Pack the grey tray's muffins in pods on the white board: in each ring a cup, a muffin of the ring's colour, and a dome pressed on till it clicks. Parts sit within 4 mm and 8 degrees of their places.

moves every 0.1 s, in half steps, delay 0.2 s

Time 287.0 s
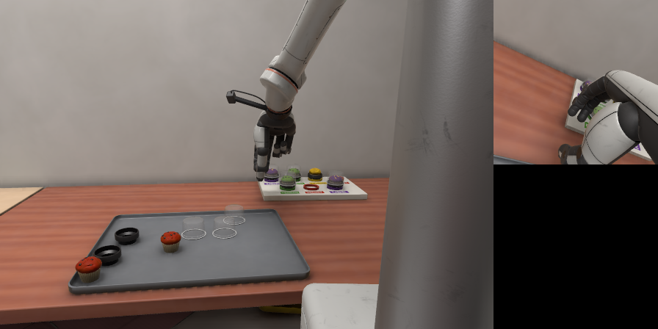C513 R505553477489599508506493600054t521529676i534604678m509604678r486557594l470555585e546436356

R432504419498490503500
R433506418499490502500
R433506418499490502500
R432508419497490501500
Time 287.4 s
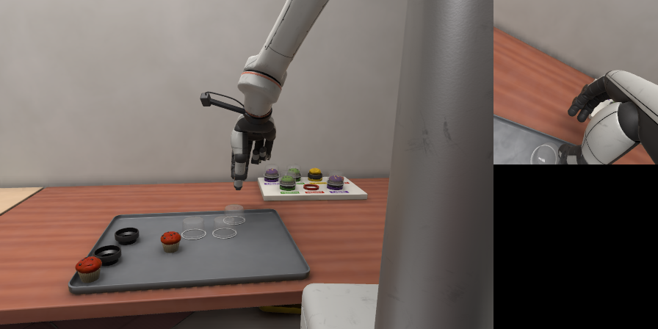C513 R490554459487599507499493600054t521529676i534604678m509604678r486557594l470555585e544432348

R432512419497490501500
R437524427499492502500
R448532436499492502500
R466534456
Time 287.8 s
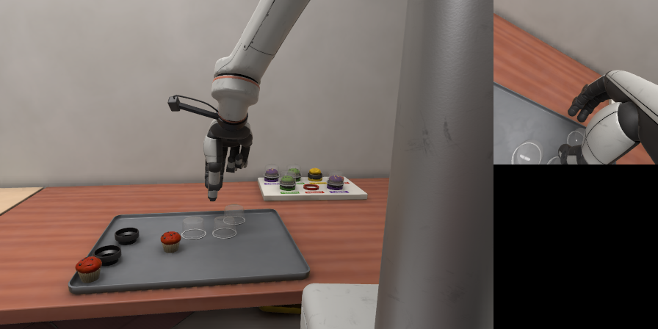C513 R475556442487599506492493599054t521529676i534604678m509604678r486557594l470555585e541431342

R483530478498496503500
R497520493
R501506498
R501498498500500500500
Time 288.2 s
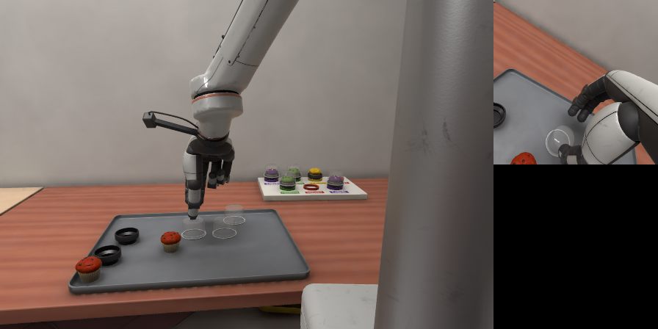C513 R468563434486599505489493599054t521529676i534604678m509604678r486557594l470555585e538432343

hold
hold
hold
hold
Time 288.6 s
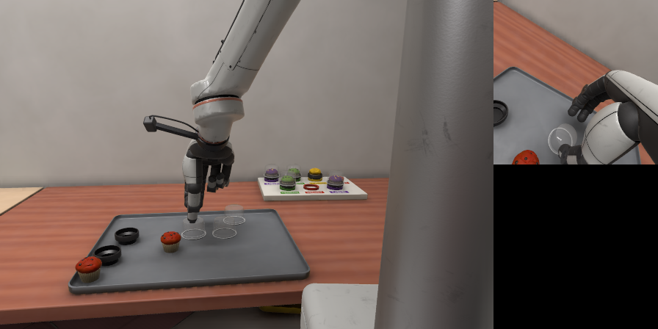C513 R468563434486599505489494599054t521529676i534604678m509604678r486557594l470555585e538432343

R503496499
R504496500
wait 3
R501510498
R501522498
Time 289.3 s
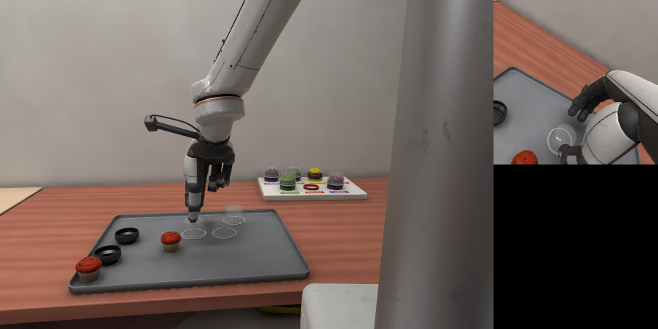C513 R468563434486599505489494599054t521529676i534604678m509604678r486557594l470555585e538432343

R501530498
R501534498
R503528499
R503520499
